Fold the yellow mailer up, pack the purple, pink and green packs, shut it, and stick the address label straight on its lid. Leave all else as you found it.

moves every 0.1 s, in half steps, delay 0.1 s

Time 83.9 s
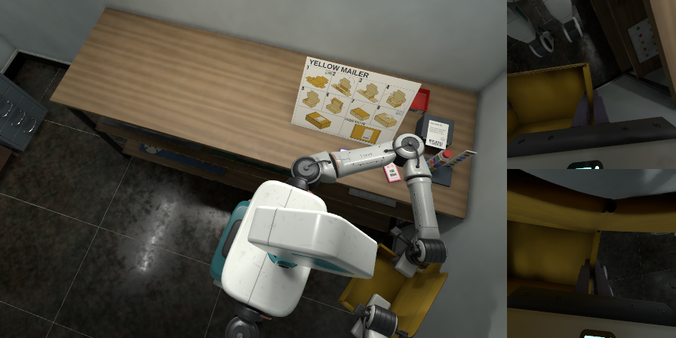C571 R579785217507600495438500421009e540717154 L614785261502600498562500579009e611723337

B534500496
B525500497
B516500498
B507500499
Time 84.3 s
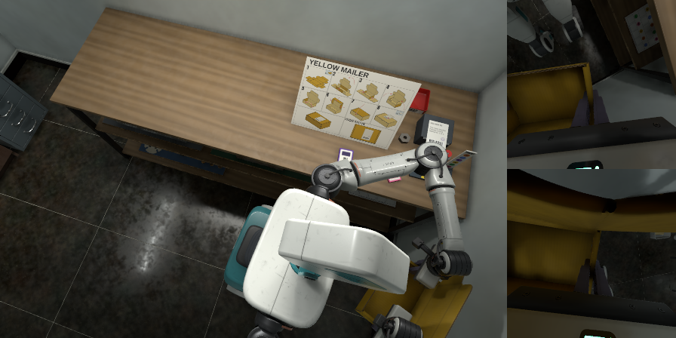C571 R589785211506600495438500422009e549717149 L625785255502600498562500578009e622723332

B502500503
B500500508
B500500515
B501500522
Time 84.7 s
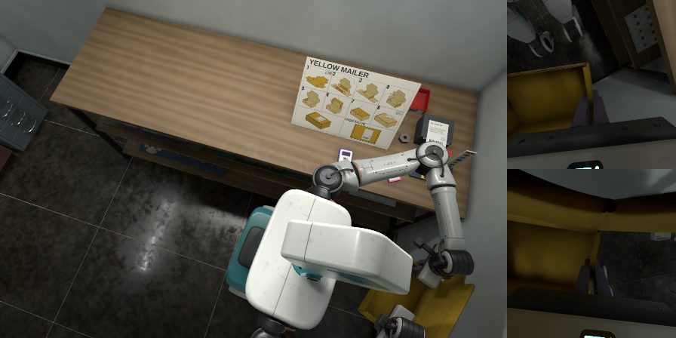C571 R591785213507600495440500420009e552717150 L625785258502600498560500580009e621723334

B502500529
B502500536
L501500503 B502500542
R499500502 B502500548
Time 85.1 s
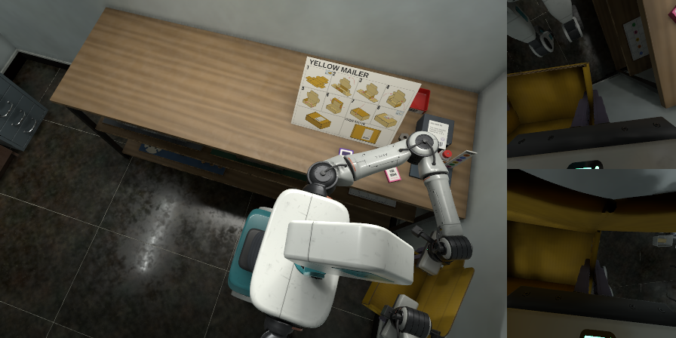C571 R596785222507600495448500414009e565717154 L626785269503600498552500586009e614723345

B502500553
R500500500 B503500558
B503500563
B503500568
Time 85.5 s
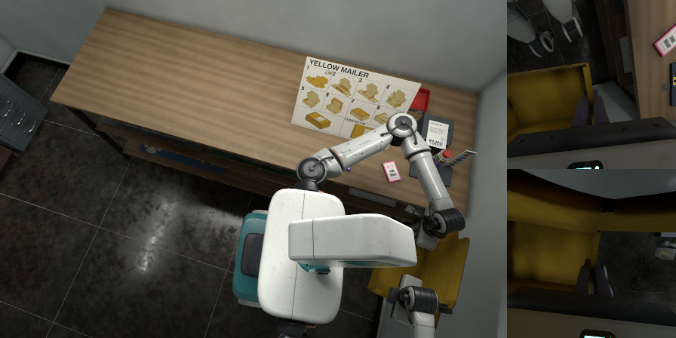C571 R604785237508600497464500407009e585717165 L625785289503600498536500593009e600723362

B503501572
L499500502 B503501575
R499500502 B503500578
B503500580
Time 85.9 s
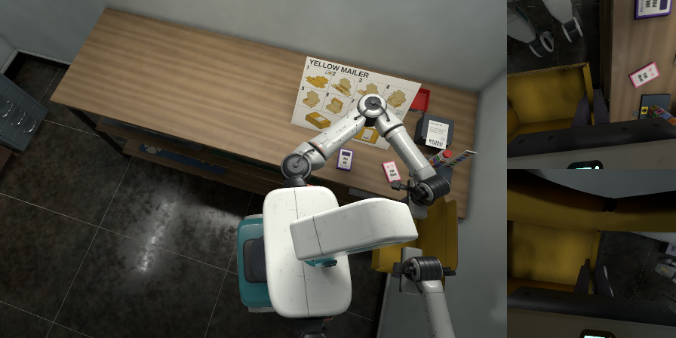C571 R610785258509600499486500401009e607717184 L618785314503600499514501599009e577723379

B504500582
B504500583
L500500500502498501500 B503500584
B503501584
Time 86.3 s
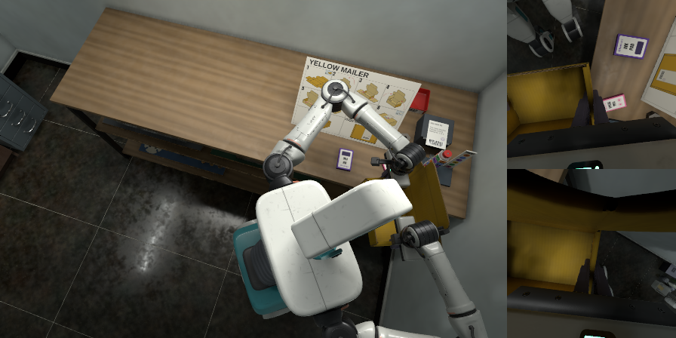C571 R610785283508600501511500401009e626717210 L604785339503600500489500599009e548723391

B504501584
B504500582
B503500581
L500498500 B503500579
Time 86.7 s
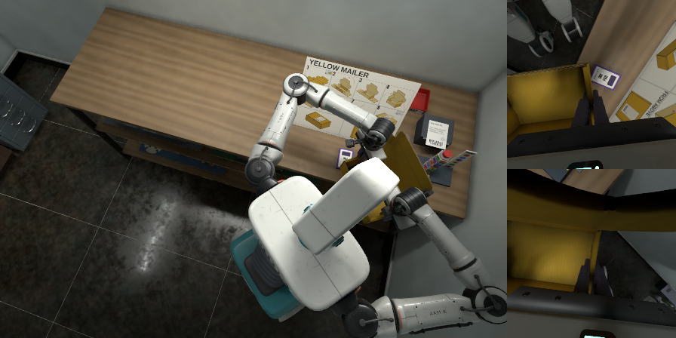C571 R604785307508600503536500407009e638717241 L585785359503600501464500593009e517723396

R500498500 B503500576
B503500572
B503500569
L500500500 B503500565
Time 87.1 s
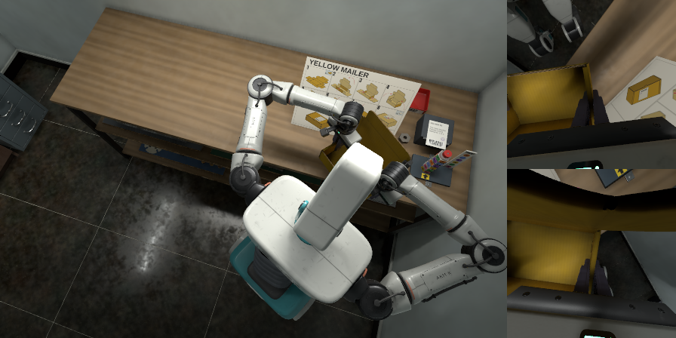C571 R594785326507600505556500417009e642717269 L563785373503600502444500583009e490723394

B503500560
B502501554
B502501549
L500500500 B502500543
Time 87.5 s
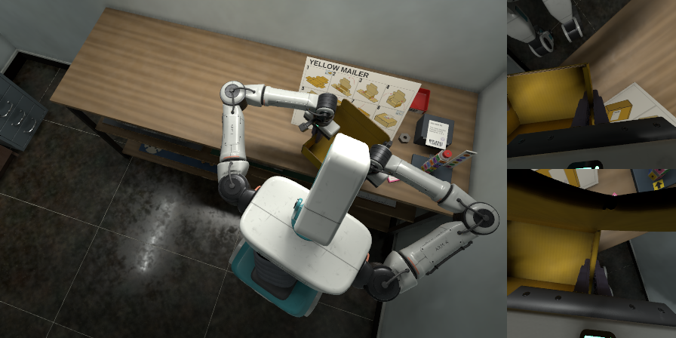C571 R584785339506600506569500428009e640717291 L545785380502600502431500572009e469723388

R501500498 B501500537
B501500531
L500498500 B501500524
B501500517
